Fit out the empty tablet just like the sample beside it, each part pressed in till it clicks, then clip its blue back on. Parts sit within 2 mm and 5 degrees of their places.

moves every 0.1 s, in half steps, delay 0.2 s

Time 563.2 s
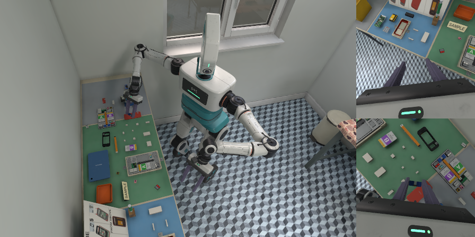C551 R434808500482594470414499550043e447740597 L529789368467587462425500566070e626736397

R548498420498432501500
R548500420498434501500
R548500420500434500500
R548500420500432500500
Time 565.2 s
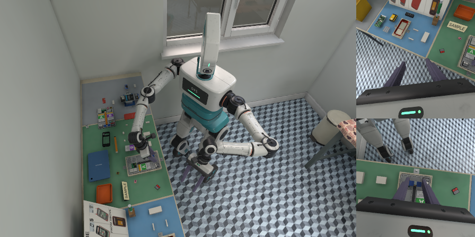C551 R480816424535593509526500403043e468746492 L529789368467587462425500566070e626737397

R499502498500500503500
R500500500
hold
hold
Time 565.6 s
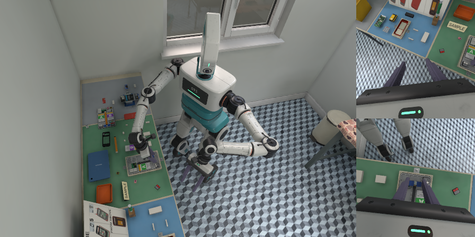C551 R480817424534594509526500403043e469746492 L529789368467587463425500566070e626737397

hold
hold
R503502500
R510504503
R514506505
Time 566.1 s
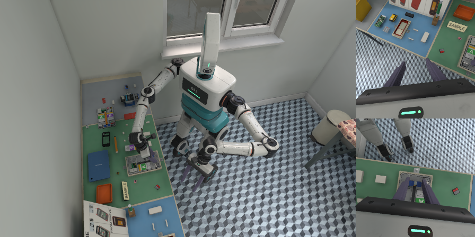C551 R480817424534594509526500403043e469746492 L529789368467587463425500566070e626737397

R516506505
R516508505499498498500
R512510503
R506510501
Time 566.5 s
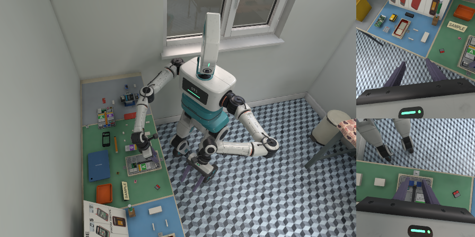C551 R483818425534594509526500404043e467746493 L529789368467587463425500566070e626737397

R501508502
R501508502
R500506500500500500506
hold
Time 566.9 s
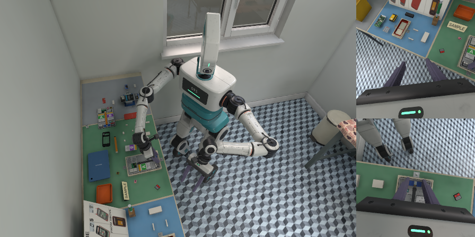C551 R484821426534594509527499404043e466748494 L529789368467587463425500566070e626737397

hold
hold
hold
hold
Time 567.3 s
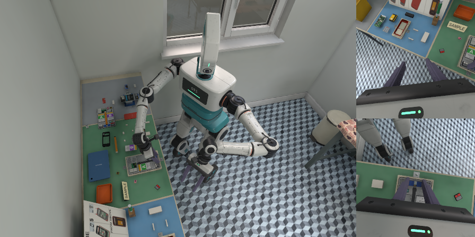C551 R484821425534594509527499404049e466748494 L529789368467587463425500566070e626737397

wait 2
R500492500
R501484502500500500460
R504488502500500500460
R507496502500500500460
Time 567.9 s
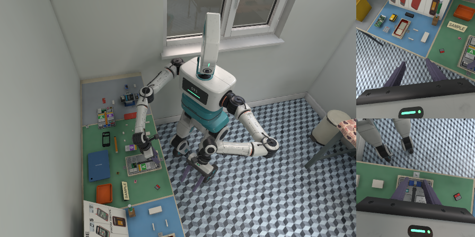C551 R485820426534594509527499404049e466748494 L529789368467587463425500566070e626737397

R506500501
hold
R500508500502500499470
R500518500
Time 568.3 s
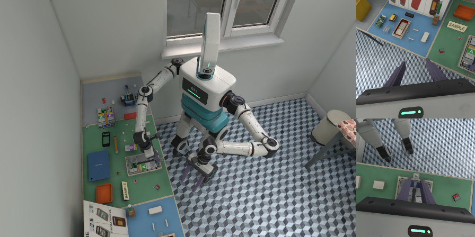C551 R486819426534594509527499404019e465747495 L529789368467587463425500566070e626737397

R500518500
R500514500
R501518502
R501524502
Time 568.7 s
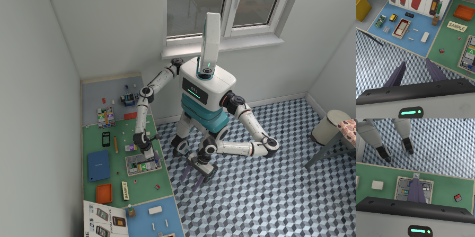C551 R486821426535593509527499404000e466748494 L529789368467587462425500566070e626737397

R501528502501500502500
R501530502
hold
hold
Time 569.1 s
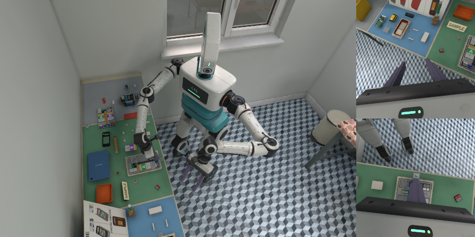C551 R486821426534594509527499404000e466748494 L529789368467587462425500566070e626737397

R500512500 L494508499500504500468
R500496500500500500540 L490516500500512500500
R498486501500502500540 L476524505500528500500
R497480502500504500540 L463530510500542500500
R490476507499514498540 L451534514500552500500
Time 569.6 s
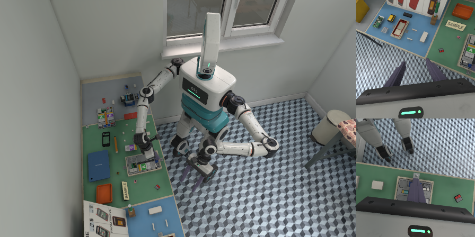C551 R486821426534594509527500404000e466748494 L528791368466587464428500569068e626737398

R480474517500530497540 L442536516501558502500
R463482530500546497540 L439536518500562503500
R450490540499558496528 L440536520498562501500e455508486
R442488546500566493500 L438534521498560501500
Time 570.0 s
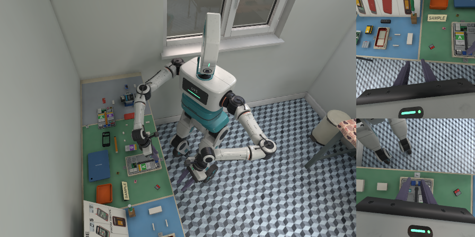C551 R483816428535593505515500401041e459745499 L518798371454587480458499591038e623740396

R437482549500566493500e436486609 L439532518498560501500
R435476553499566496500e447474606 L441534518498560501500
R435476553499566496500 L441536518498562501500
R435476553499566496500 L444540519500562500500
